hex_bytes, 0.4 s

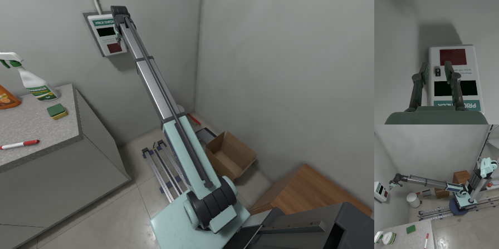R -431 248 969, -42 66 62, -82 0 -57, 36. Base. Camera 1350, 0 74 67, 100 0 0

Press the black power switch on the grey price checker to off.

9AB8004938088007F81D8800800800
